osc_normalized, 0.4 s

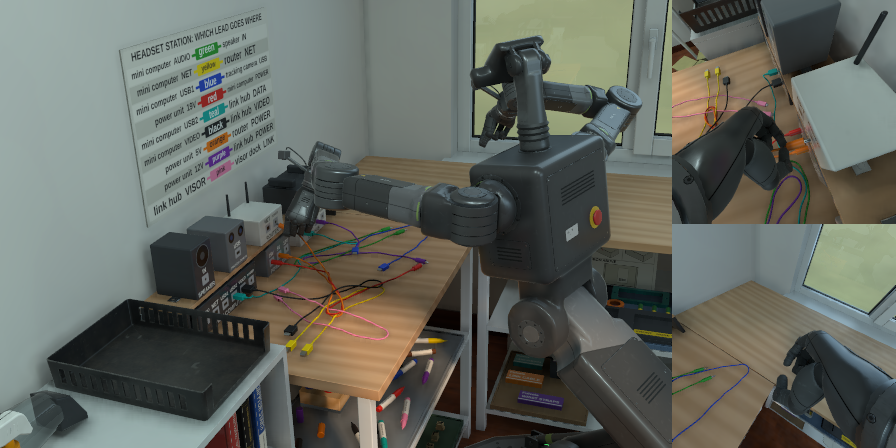R 398 -337 267, 35 21 -91, 52 -86 0, 6, tips 17 32 107, 18 62 108, 7 43 74, -10 40 66, -21 39 60. L 669 142 106, 45 -8 -89, 37 -89 27, 0, tips 16 -37 106, 19 -52 107, 6 -45 63, -10 -43 56, -22 -42 51. Base. Camera -742 1426 907, 64 -66 -38, -73 -68 -6

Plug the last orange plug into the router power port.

[-0.002, 0.000, 0.001, 0.000, 0.000, 0.000, 0.86, 0.000, 0.000, 0.000, 0.000, 0.000, 0.000, 0.000, 0.000, 0.000, 0.000, 0.000, 0.000, 0.000, 0.000, 0.000, 0.033, 0.015, 0.002, 0.000, 0.000, 0.000, 0.99, 0.002, -0.008, -0.004, 0.005, 0.006, -0.003, 0.000, 0.000, 0.000, 0.000, 0.000, 0.000, 0.000, 0.000, 0.000, 0.000, 0.000, 0.000]
